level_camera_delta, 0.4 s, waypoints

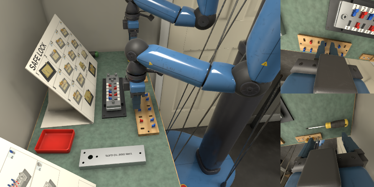R -29 461 900, 0 100 0, -13 0 99, 94. L -5 517 521, 0 100 0, -13 0 99, 20. Base. Camera 575, 1 67 74, 100 -2 0

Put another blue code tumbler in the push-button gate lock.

R500500500 L504501498500500500500 B500500500
